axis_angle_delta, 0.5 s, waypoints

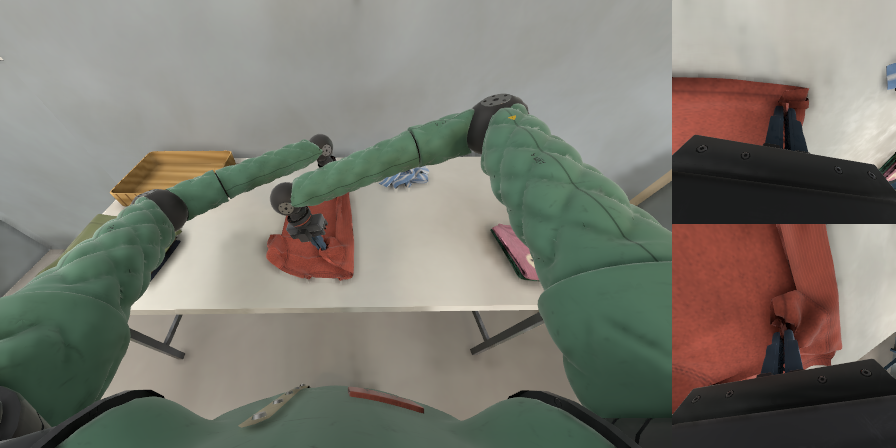R 574 51 831, -7 -39 -92, -15 -91 40, 4. L 851 -13 823, -1 -33 -94, -3 -94 33, 4. Base. Head 0 48. Camera 144 2 1423, 66 0 -75, 0 -100 0

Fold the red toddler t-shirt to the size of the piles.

right position: -0.1 2.0 0.1; rotation: 0.98 -0.17 0.00 8.9; gripper: 3.9
left position: 0.0 1.7 0.2; rotation: 1.00 -0.02 0.00 8.6; gripper: 3.9
base: 0.0 0.0 0.0
head: 0.0 -0.1
